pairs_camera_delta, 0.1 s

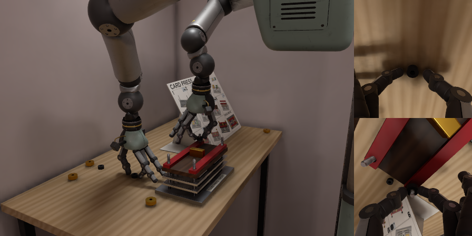R 75 56 1032, -1 93 37, -96 9 -25, 16, tips 0 -19 145, 23 80 144, 0 15 146, -23 89 140. L -137 173 998, 1 96 27, -83 -14 53, 32, tips 0 26 145, 23 -100 131, 0 -24 146, -23 -101 131. Base. Camera 1250, -2 -96 -27

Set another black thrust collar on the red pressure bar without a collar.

R: position x=+0 y=+5 z=+1 rotation rx=+0.0 ry=-0.1 rz=+0.1 grip=-15 thumb thumb_x=+0 thumb_y=+6 thumb_z=-2 index index_x=+0 index_y=+0 index_z=+0 middle middle_x=+0 middle_y=-9 middle_z=-3 ring ring_x=+0 ring_y=+2 ring_z=-1 | L: position x=+0 y=+2 z=+0 rotation rx=-0.1 ry=+0.0 rz=-0.1 grip=+1 thumb thumb_x=+0 thumb_y=-1 thumb_z=+0 index index_x=+0 index_y=-3 index_z=-3 middle middle_x=+0 middle_y=-1 middle_z=+0 ring ring_x=+0 ring_y=-2 ring_z=-2 | base forward=+0 left=+0 turn_left=+0.0
